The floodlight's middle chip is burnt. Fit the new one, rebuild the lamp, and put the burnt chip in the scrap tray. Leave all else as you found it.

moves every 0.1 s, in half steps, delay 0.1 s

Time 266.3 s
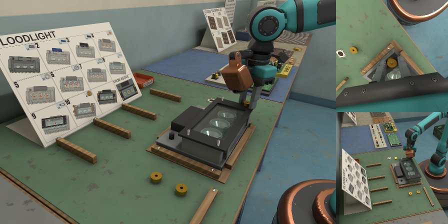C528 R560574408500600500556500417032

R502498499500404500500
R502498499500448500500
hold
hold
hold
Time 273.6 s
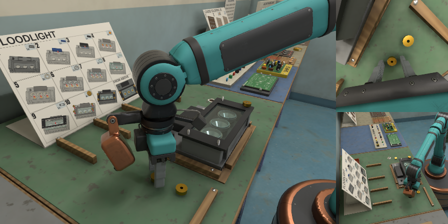C528 R494592348500600500527500404045

hold
hold
R503496501500500500460
R503496501500500500460
R503496501500500500461
hold
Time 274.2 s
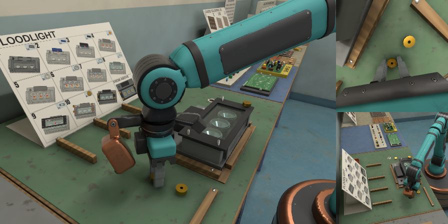C528 R494593348500600500527500404024

R502494499
R502484499
R502470499
R502450499
R502432499500492500500
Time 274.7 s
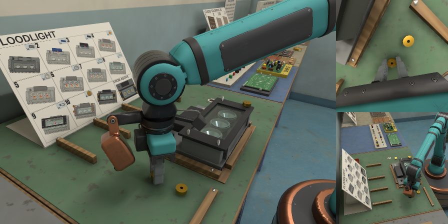C528 R494591348500600500527500404024

R504420501500454500500
R505414502500410500500
R512410509500378500500
R516406513500366500500
R526412525500362500500
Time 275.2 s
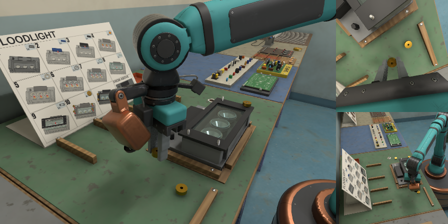C528 R494574349500600500570500429024

R536422534500362500500
R545442543500362500500
R551462547500364500500
R552480549500364500500
R549490546500362500500
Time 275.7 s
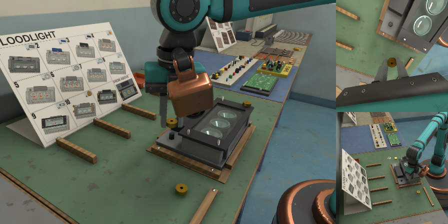C528 R502562357500600500598500520024

R545496541502362499500
R539498537502362499500
R534502530502366499500
R528504524500386500500
R525506521500414500500
